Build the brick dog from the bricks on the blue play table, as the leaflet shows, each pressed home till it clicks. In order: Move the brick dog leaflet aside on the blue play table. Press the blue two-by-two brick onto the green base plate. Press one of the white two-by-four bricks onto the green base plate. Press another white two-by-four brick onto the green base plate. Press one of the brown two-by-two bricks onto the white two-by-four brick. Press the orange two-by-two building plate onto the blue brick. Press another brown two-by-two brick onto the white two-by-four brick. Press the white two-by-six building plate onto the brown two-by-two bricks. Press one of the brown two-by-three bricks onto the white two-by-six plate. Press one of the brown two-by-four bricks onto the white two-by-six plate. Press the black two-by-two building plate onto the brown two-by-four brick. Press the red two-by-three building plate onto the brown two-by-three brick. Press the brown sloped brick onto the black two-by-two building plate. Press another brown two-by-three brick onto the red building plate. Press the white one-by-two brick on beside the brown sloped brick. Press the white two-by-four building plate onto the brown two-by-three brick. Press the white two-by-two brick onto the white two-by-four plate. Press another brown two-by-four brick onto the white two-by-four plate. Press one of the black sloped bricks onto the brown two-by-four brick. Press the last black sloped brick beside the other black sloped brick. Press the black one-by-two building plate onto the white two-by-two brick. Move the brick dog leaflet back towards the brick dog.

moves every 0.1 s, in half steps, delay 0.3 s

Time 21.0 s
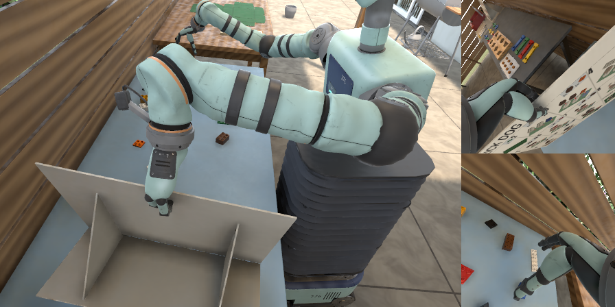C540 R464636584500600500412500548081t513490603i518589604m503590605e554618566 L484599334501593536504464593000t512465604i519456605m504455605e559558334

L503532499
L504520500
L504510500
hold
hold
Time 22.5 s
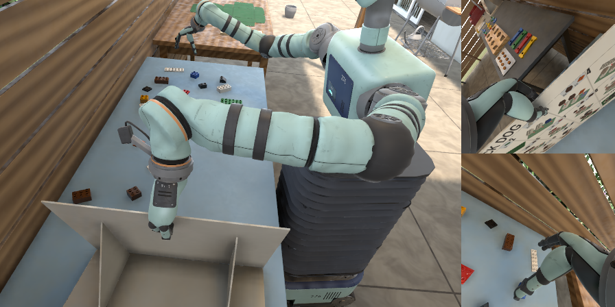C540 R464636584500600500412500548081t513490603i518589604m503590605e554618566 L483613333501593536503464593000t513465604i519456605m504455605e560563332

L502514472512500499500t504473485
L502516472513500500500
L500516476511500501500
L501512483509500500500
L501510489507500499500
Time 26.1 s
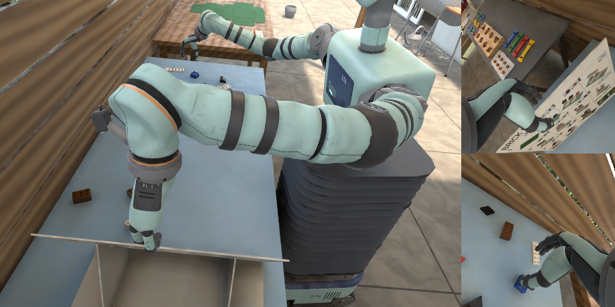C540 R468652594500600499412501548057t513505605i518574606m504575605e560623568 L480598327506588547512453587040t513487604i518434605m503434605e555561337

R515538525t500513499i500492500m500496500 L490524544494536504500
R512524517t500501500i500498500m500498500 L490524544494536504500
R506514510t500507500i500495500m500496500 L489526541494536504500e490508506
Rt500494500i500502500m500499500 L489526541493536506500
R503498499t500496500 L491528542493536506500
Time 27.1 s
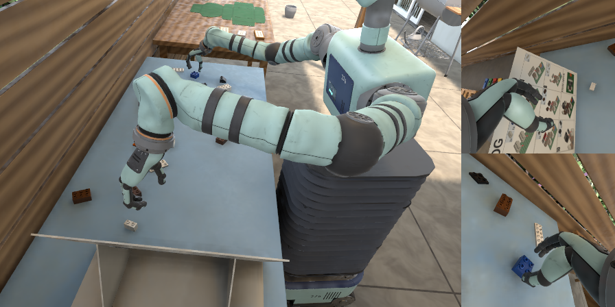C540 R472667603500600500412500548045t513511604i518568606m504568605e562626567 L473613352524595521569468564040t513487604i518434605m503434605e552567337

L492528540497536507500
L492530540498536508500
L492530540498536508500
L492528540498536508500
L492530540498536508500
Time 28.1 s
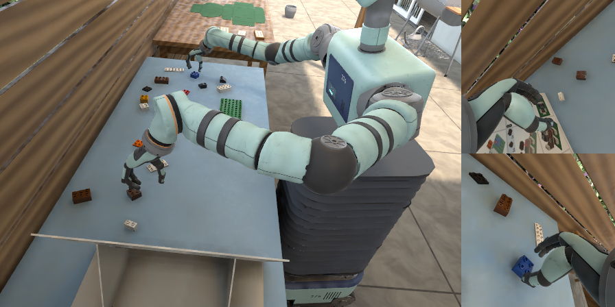C540 R472667603500600500412500548045t513511604i518568606m504568605e562626567 L466632376516599500599484501040t513487604i518434605m503434605e547580339

L493528539503536508500
L493530539503536508500
L493530539503536508500
L493530539505536509500
L492530540505536509500
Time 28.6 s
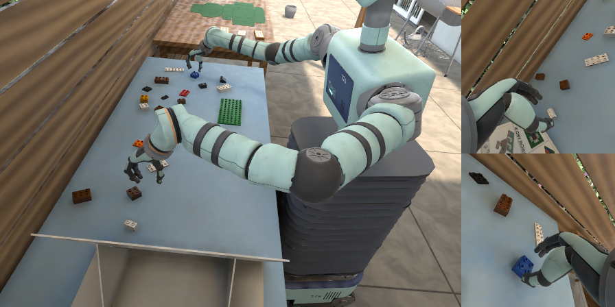C540 R472667603500600500412500548045t513511604i518568606m504568605e562626567 L463640386509600497595490471040t513487604i518434605m503434605e544588341

L490532544505534509500
L489536546506532507500
L489538546505524504500
L492534545503516504500
L495524533501508503500
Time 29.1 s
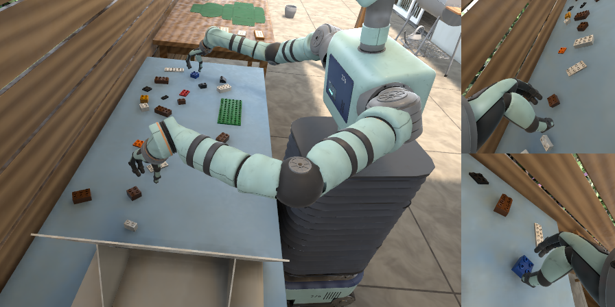C540 R472667603500600500412500548045t513511604i518568606m504568605e562626567 L459650398502600499581498441040t513487604i518434605m503434605e541598348

L498514519
hold
hold
L503498499
hold
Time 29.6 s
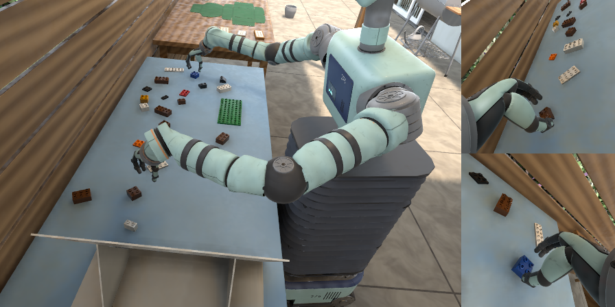C540 R472667603500600500412500548045t513511604i518568606m504568605e563626567 L457656405500600500576500435040t513487604i518434605m503434605e538603354

hold
R502502496
R502508496
R502514496
R504518497
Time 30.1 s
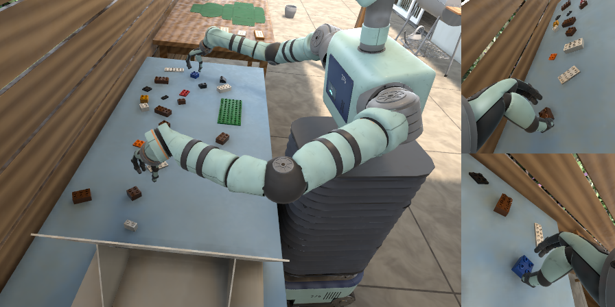C540 R472667603500600500412500548045t513511604i518568606m504568605e562626567 L457656406500600500576500435040t513487604i518434605m503434605e538603354

R504516497
R504512497t500503500i500497500m500497500
R502508496t500505500i500495500m500495500
R501504498t500505500m500495500
R503500499t500505500i500495500m500495500
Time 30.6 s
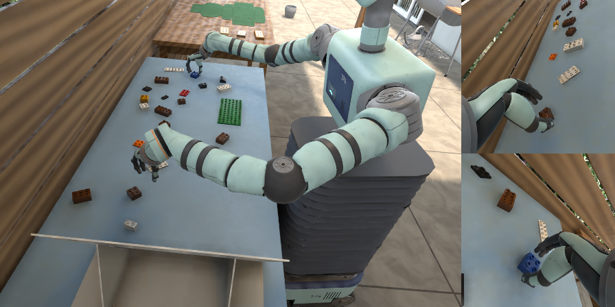C540 R472672603500600500412500548045t513511604i518568606m504568605e562628566 L457656406500600500576500435040t513487604i518434605m503434605e538603354

Rt500504500i500494500m500495500
Rt500504500i500494500m500495500
Rt500504500i500494500m500495500
Rt500499500i500498500m500495500
Rt500505499i500496499m500498499
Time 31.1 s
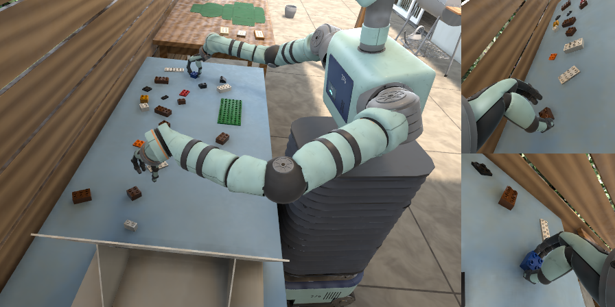C540 R472674603500600500412500548030t513517605i518560606m504560605e562628566 L457656406500600500576500435040t513487604i518434605m503434605e538603354

R501494498t501515496i500490497m500496498
R501484498t502525492i499485495m500494497
R504470495t502527491i499484494m500493497
R513458486500498500500i499483495m500492498
R524450474500496500500t502525492i500483494m500491497
R540456453500492500500
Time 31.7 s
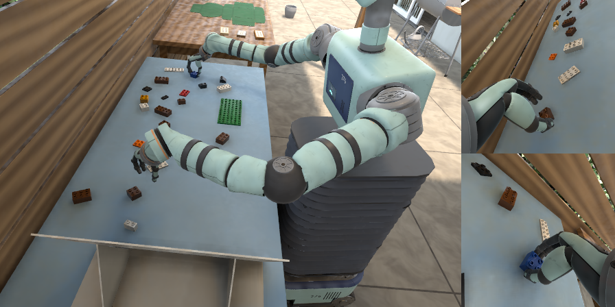C540 R472672603500600500412500548026t513519604i517557605m504558605e563627566 L457656406500600500576500435040t513487604i518434605m503434605e538603354

R557470432500486500500i500482494
R565480425500480500500
R566488421498480499500
R566492418498480499500
R566492418498478499500
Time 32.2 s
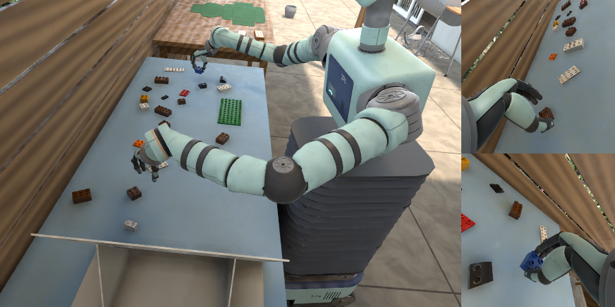C540 R484662589499600501408499539026t513519604i518557605m503558605e579630571 L457656405500600500576500435040t513487604i518434605m503434605e538603354

R566494421498478499500
R566494421496480498500e555508497
R567494419496480498500e551508495
R566498421498480499500e550506493 Le496494503
R561506423498482499500e547508489
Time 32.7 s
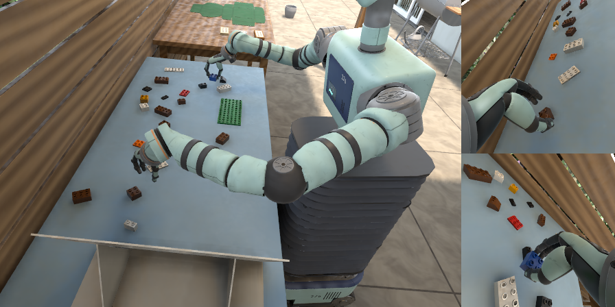C540 R500661570499600501403499522026t513519604i518557605m503558605e597632572 L457656405500600500576500435040t513487604i518434605m503434605e537603354

R556516429499484497500e541512484
R542530449499490497500
R526538468498496499500
R514532485
R506520496
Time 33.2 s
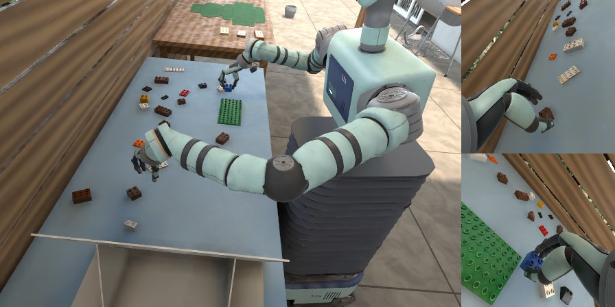C540 R516663550499600501400499506026t513519604i518557605m503558605e610635569 L457656405500600500576500435040t513487604i518434605m503434605e537602354

R503508499
hold
hold
hold
hold
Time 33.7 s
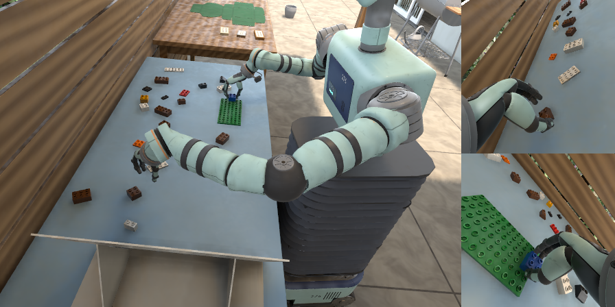C540 R519670548500600500400500506026t512519604i519557605m503558605e613638566 L457656405500600500576500435040t513487604i518434605m503434605e537602354

L503496499
R500498500t504525492
hold
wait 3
R500498500
R498498499500502500500
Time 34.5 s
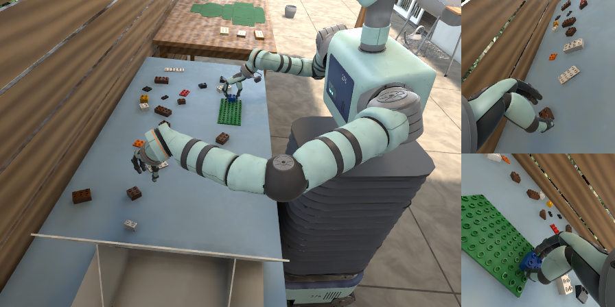C540 R519670548500600500400500506026t514519604i519557605m503558605e613638566 L457656405500600500576500435040t513487604i518434605m503434605e537602354

R499500497
R501500498500502500500
R503502499
R503502499
R503502499
hold
